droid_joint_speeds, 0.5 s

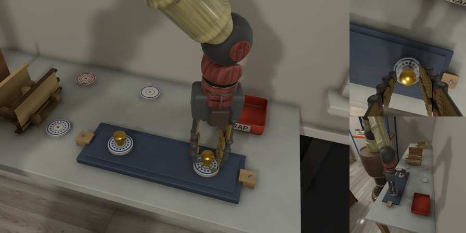R joints 16 31 24 80 0 45 113, 656 -179 66, 0 0 -100, 77 -63 0, 42. Torso joints 249. Camera 296 -459 585, 50 54 -68, 76 -65 3

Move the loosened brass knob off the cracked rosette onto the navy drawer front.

[0.00, 0.00, 0.01, -0.01, -0.01, 0.01, 1.68, 0.98, 0.000]
